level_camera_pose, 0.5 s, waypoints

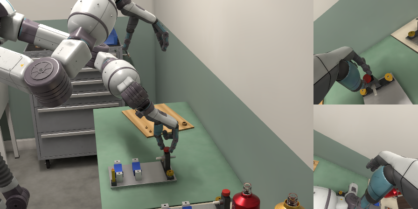R -51 370 1520, 0 100 0, 100 0 3, 119, tips 21 -14 152, 30 130 154, 6 130 155. L 27 773 1479, 1 100 0, -98 1 -18, 0, tips 8 -45 153, 37 -73 156, 9 -55 88. Camera 892, -1 37 93, 100 2 0
R487592630500600500600500503119t500500500i500500500m500500500 L507693620501600500402501482000t500500500i500500500m500500500

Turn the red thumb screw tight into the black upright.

L507693620501600500402501482009t503509500i496493499
